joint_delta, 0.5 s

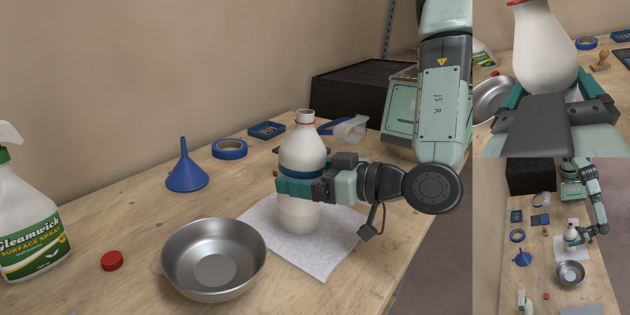R joints -94 78 12 72 -88 91 150, 105 540 116, 97 8 -21, 8 -100 0, 94. Camera -161 981 402, 62 -65 -44, -73 -69 -2

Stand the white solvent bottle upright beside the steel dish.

R482502506494513515500500
